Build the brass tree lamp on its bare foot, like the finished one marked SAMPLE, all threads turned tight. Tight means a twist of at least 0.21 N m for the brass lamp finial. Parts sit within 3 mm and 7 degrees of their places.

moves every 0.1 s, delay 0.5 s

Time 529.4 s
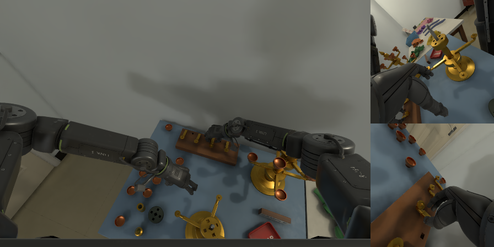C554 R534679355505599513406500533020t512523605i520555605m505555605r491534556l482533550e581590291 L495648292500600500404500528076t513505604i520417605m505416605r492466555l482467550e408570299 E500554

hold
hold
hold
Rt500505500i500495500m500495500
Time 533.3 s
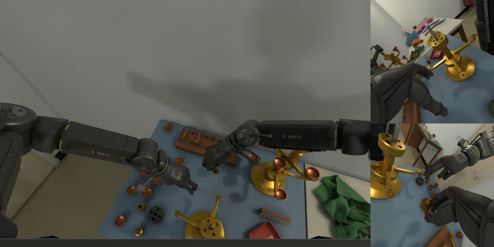C554 R525648310500600501403500476007t513529604i520549605m505549606r492535548l482535543e604568288 L495648292500600500404500528076t513505604i520417605m505416605r492466555l482467550e408570299 E500554

L491500534
L490500545
L489500554
L491499558
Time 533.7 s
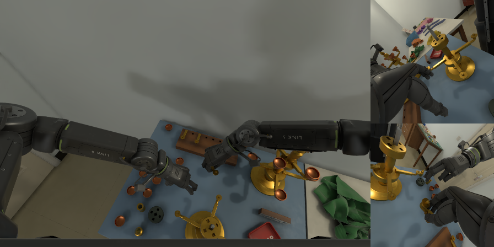C554 R525648309500600500403500476007t513529604i520549605m505549606r492535548l482535543e604568288 L495648292500600500404500528076t513505604i520417605m505416605r492466555l482467550e408570299 E500554

L495499557
L501498552
L508499540
L513499527
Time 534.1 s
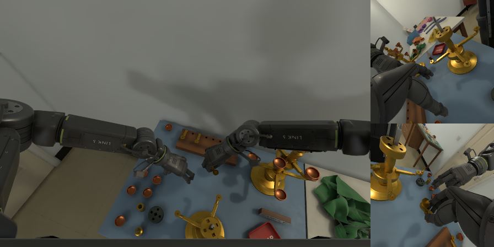C554 R525648309500600500403500476007t513529604i520549605m505549606r492535548l482535543e604568288 L493648304500600500404500528076t513505604i520417605m505416605r492466555l482467550e408568300 E500554

L512499514
hold
hold
hold
